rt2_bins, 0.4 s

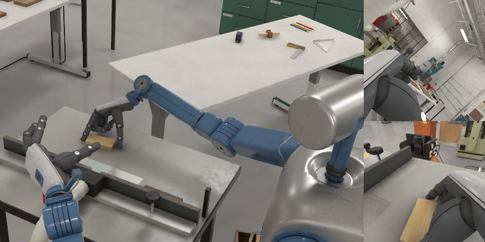R 909 -510 927, -7 58 -81, 99 13 0, 91, tips 23 -11 176, 22 142 178, 9 62 106, -14 57 94, -30 55 85. L 743 -10 1299, 5 -100 4, -97 -6 -22, 136, tips 21 15 175, 30 -148 177, 6 -149 178, -18 -150 173, -40 -147 146. Camera 116 974 2075, 26 -81 -52, -93 -35 9

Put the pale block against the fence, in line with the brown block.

0 128 128 133 128 128 128 90 127 129 128 128 128 128 128 128 128 128 128 128 128 128 128 128 128 128 128 128 128 0 128 128 128 128 128 128 128 128 128 128 128 128 128 128 128
